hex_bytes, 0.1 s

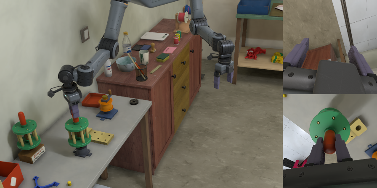R -376 850 1352, 0 100 0, -51 0 86, 27. L 381 878 1614, 0 100 0, -80 0 -60, 94. Base. Camera 1092, -3 49 87, 100 7 0

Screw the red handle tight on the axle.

80080080080080080098C800800800800800800000800800800
